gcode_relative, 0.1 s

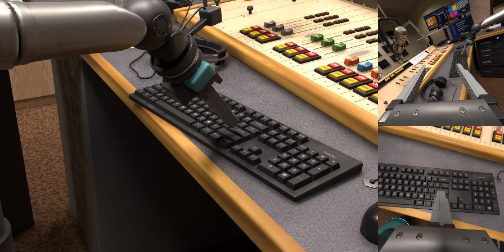R 414 -395 48, 63 12 -77, 18 -98 -1, 0. L 341 84 234, 48 -87 -11, -85 -44 -29, 80. Camera 43 -1036 390, 38 82 -43, 90 -43 -1

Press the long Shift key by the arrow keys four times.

T1 G91 G1 X0.0 Y0.0 Z0.0 A0.0 B0.0 C0.0 S0.3
